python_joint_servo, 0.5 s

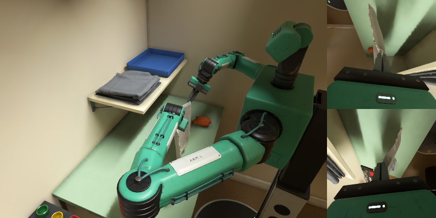R joints 80 47 -73 135 77 -76 -28, 452 -83 338, 27 41 -87, -84 -34 -42, 2. L joints 92 64 -94 140 84 -50 -9, 420 128 317, 21 -58 -79, 98 12 18, 3. Torso joints 729. Base. Camera 63 836 953, 43 -71 -56, -85 -53 2
right.servo_j([1.399, 0.820, -1.275, 2.358, 1.341, -1.333, -0.486])
right.gripper.move(0.002)
left.servo_j([1.608, 1.122, -1.640, 2.446, 1.465, -0.872, -0.156])
left.gripper.move(0.003)
torso.move(0.729)
base.move(0.000, 0.000, 0.000)

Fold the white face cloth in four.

right.servo_j([1.409, 0.810, -1.308, 2.346, 1.285, -1.398, -0.267])
right.gripper.move(0.000)
left.servo_j([1.642, 1.074, -1.634, 2.467, 1.376, -0.960, 0.005])
left.gripper.move(0.001)
torso.move(0.731)
